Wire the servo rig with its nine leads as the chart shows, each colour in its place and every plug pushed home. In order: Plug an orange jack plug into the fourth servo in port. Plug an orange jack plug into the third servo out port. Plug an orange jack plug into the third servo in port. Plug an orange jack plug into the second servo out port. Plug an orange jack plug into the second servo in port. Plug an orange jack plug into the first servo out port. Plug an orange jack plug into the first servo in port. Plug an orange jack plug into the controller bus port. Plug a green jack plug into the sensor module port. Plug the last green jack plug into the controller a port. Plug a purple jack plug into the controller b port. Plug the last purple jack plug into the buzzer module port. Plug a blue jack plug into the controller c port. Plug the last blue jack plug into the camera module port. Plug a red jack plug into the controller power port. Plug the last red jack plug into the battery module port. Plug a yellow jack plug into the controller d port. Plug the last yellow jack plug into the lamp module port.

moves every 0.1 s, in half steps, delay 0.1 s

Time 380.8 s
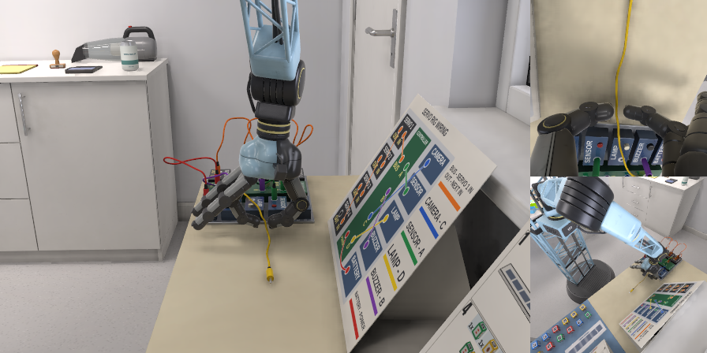C520 R494614493488599499401488487013t500481658i530625657m500517660r470625657e484460419

Rt500504500m500497500
Rt500506500m500495500
hold
Rt500504500m500495500
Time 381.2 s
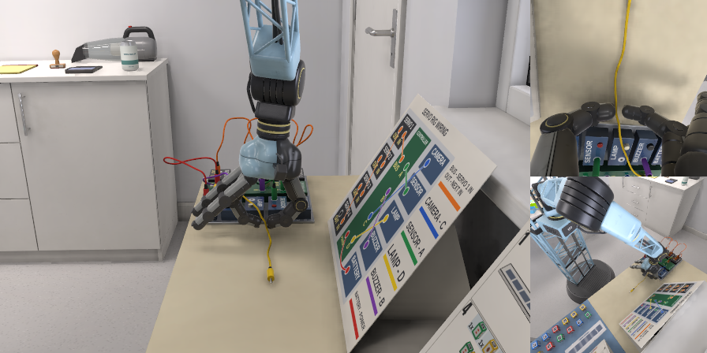C520 R494614493488599499402488487007t500484658i530625657m500514660r470625657e484460419

Rt500504500m500495500
Rm500495500
Rt500504500m500495500
Rt500504500m500495500
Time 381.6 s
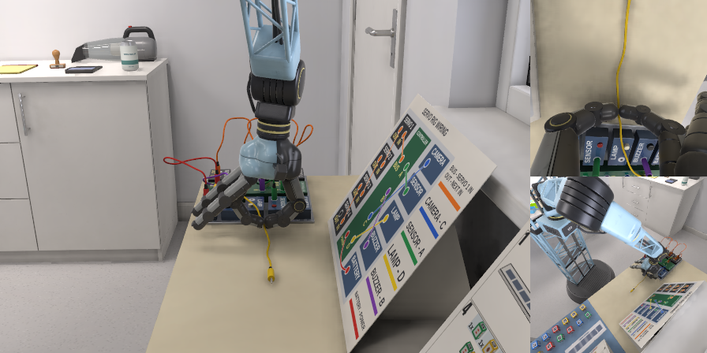C520 R494614493488599499402488487000t500488659i530625657m500509660r470625657e484460419

Rt500505499m500494499
Rt500501499m500498499
Rt500508495i500497503m500487492r500496503
Rt500515489i500493506m500476483r500493506
